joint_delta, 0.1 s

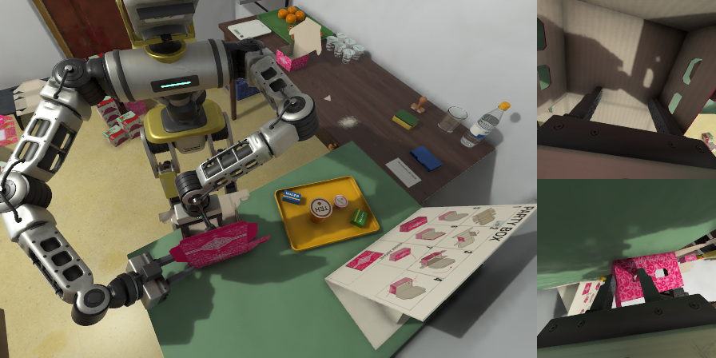R joints 70 35 -83 62 138 -77 84, 488 -94 877, -29 81 -50, -94 -33 1, 40. L joints 97 7 -112 94 96 -69 85, 390 -26 853, 0 0 -100, 0 -100 0, 80. Torso joints 378. Base. Camera 735 -4 1570, -51 25 -82, 34 94 7

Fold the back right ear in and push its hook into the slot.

R490517505536500542522499 L495500497499497505497499 B500500500
